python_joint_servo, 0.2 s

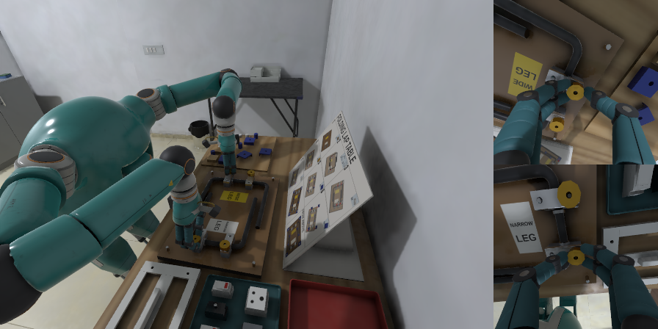R joints 104 80 -62 128 99 -91 167, 417 -205 61, 0 1 -100, -8 -100 -1, 17, tips 0 -19 145, 12 15 146, -12 15 146. L joints 117 64 -74 121 -81 88 -165, 427 115 62, 0 0 -100, -36 93 0, 18, tips 0 20 145, 12 -15 147, -12 -15 146. Torso joints 349. Base. Camera 647 -591 563, -18 82 -55, 98 19 -4
right.servo_j([1.822, 1.400, -1.084, 2.228, 1.727, -1.590, 2.917])
right.gripper.move(0.017)
right.move_thumb(0.000, -0.019, 0.145)
right.move_index(0.012, 0.015, 0.146)
right.move_middle(-0.012, 0.015, 0.146)
left.servo_j([2.046, 1.125, -1.288, 2.120, -1.411, 1.544, -2.888])
left.gripper.move(0.018)
left.move_thumb(0.000, 0.020, 0.145)
left.move_index(0.012, -0.015, 0.147)
left.move_middle(-0.012, -0.015, 0.146)
torso.move(0.349)
base.move(0.000, 0.000, 0.000)

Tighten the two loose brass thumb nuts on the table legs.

right.servo_j([1.823, 1.400, -1.082, 2.228, 1.728, -1.592, 2.915])
right.gripper.move(0.002)
right.move_thumb(0.000, -0.010, 0.142)
right.move_index(0.012, 0.008, 0.144)
right.move_middle(-0.012, 0.008, 0.144)
left.servo_j([2.047, 1.129, -1.287, 2.123, -1.409, 1.545, -2.885])
left.gripper.move(0.003)
left.move_thumb(0.000, 0.010, 0.141)
left.move_index(0.012, -0.008, 0.144)
left.move_middle(-0.012, -0.008, 0.144)
